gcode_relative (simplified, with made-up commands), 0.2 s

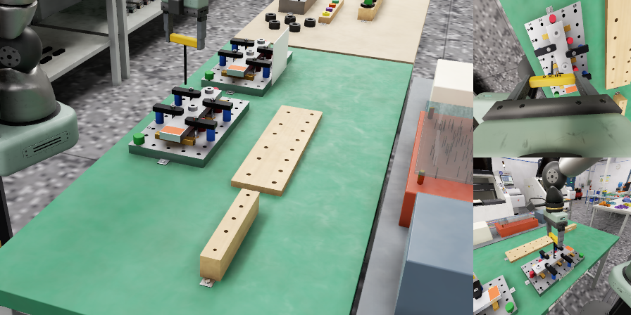R 368 -228 1042, -1 0 -100, 12 -99 0, 86. Base. Camera -693 -1235 1547, 68 53 -50, 63 -78 3

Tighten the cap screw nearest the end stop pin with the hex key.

G91 G1 X11.8 Y4.7 Z0.2 A0.0 B0.1 C15.1 S76.0
